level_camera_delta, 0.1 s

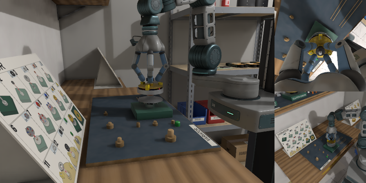R 47 134 782, 0 100 0, 100 0 -4, 38, tips 0 -28 158, 28 0 157, 0 28 158, -28 0 157. Base. Camera 1154, -1 24 97, 100 2 0

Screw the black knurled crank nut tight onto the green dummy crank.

R500500500500500500490t500506500i495500500m500495500r504500500 B500500500
